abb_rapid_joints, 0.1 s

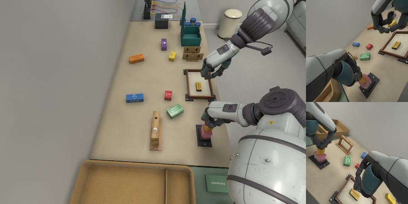R joints 148 70 -91 137 -96 69 -138, 576 -184 176, 0 0 -100, 88 48 0, 0, tips 24 47 133, 28 66 135, 9 54 86. L joints 133 42 -77 143 69 -98 90, 531 34 146, 0 -1 -100, -99 14 0, 0, tips 22 -52 152, 33 -62 154, 9 -59 151. Torso joints 255. Base. Camera 655 352 696, 21 -52 -83, -94 -33 -4
T_ROB_R: MoveAbsJ [147.7,70.0,-91.0,136.6,-96.0,68.9,-138.0], vmax, fine, tool0;
T_ROB_R: g_MoveTo 0.0;
T_ROB_R: Set_thumb [23.6,47.2,132.9];
T_ROB_R: Set_index [27.9,66.0,135.1];
T_ROB_R: Set_middle [8.8,54.4,85.7];
T_ROB_L: MoveAbsJ [132.8,42.1,-77.0,142.9,68.5,-97.6,89.7], vmax, fine, tool0;
T_ROB_L: g_MoveTo 0.0;
T_ROB_L: Set_thumb [21.9,-51.8,152.0];
T_ROB_L: Set_index [33.3,-62.2,153.7];
T_ROB_L: Set_middle [8.5,-59.1,151.5];
Set_torso [254.7];
Set_base [0.0,0.0,0.0];

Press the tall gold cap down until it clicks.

T_ROB_R: MoveAbsJ [147.8,70.0,-91.0,136.5,-95.9,68.9,-138.0], vmax, fine, tool0;
T_ROB_R: g_MoveTo 23.9;
T_ROB_R: Set_thumb [23.6,25.2,135.5];
T_ROB_R: Set_index [24.8,92.2,136.8];
T_ROB_R: Set_middle [8.8,54.4,90.7];
T_ROB_L: MoveAbsJ [132.8,41.8,-77.1,142.7,68.6,-98.0,89.6], vmax, fine, tool0;
T_ROB_L: g_MoveTo 30.1;
T_ROB_L: Set_thumb [21.7,-27.6,153.5];
T_ROB_L: Set_index [34.8,-87.9,155.6];
T_ROB_L: Set_middle [10.2,-87.5,154.9];
Set_base [0.2,-0.1,0.0];
